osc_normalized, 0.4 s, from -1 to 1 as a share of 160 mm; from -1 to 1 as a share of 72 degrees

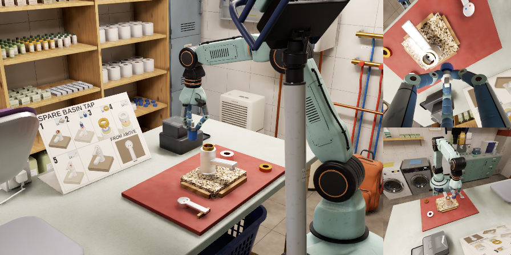R 458 210 234, 0 0 -100, 67 74 0, 18, tips 0 -18 145, 15 8 146, -15 8 146. Base. Camera -744 886 773, 81 -45 -37, -48 -87 1

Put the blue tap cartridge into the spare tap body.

[-0.148, -0.286, -0.038, 0.004, 0.005, 0.314, 0.95, 0.000, 0.000, 0.000, 0.000, 0.000, 0.000, 0.000, 0.000, 0.000, 0.000, 0.000, 0.000]
